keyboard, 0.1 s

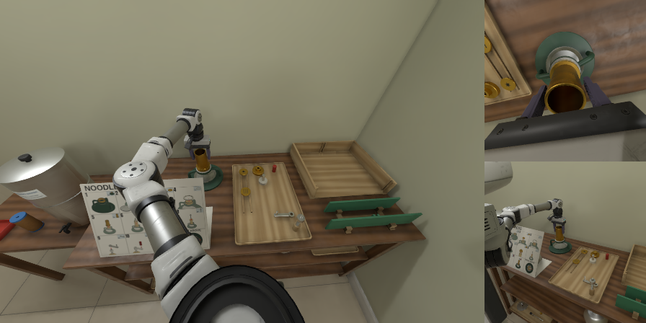R -209 546 614, 0 100 1, -100 0 -5, 68. Base. Camera 704, 0 69 73, 100 0 0

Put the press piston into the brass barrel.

> r7
